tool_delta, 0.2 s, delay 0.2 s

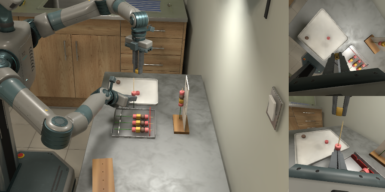R -25 945 1548, 56 44 71, 79 0 -62, 2. L -7 811 1593, 0 100 0, 81 0 -59, 18. Base. Camera 1005, 2 51 86, 100 -3 0

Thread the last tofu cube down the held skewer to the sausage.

R499500500500499500498 L465512490500500504499 B500500500
